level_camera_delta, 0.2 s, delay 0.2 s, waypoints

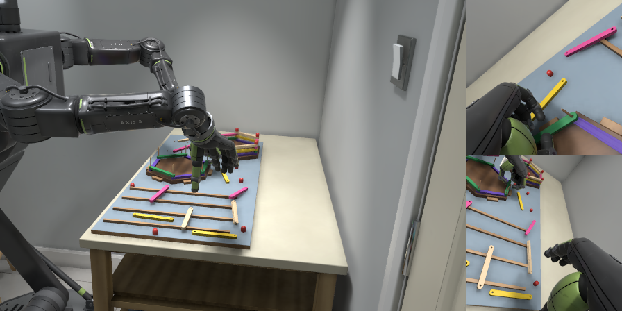R -38 381 914, 3 100 7, 44 -7 90, 96, tips 15 -12 123, 21 106 124, 4 106 125, -13 107 122, -28 104 102. L -66 509 1327, 0 100 -2, -100 0 9, 9, tips 17 -29 106, 18 -63 108, 7 -44 69, -10 -42 61, -22 -40 55. Base. Camera 557, 2 34 94, 100 -5 0

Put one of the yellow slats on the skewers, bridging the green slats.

R500499500500500500500t500500500i500500500r500500500 L554477485501474500499t500499500i500500500m500500505r500502505l501501504 B500500500
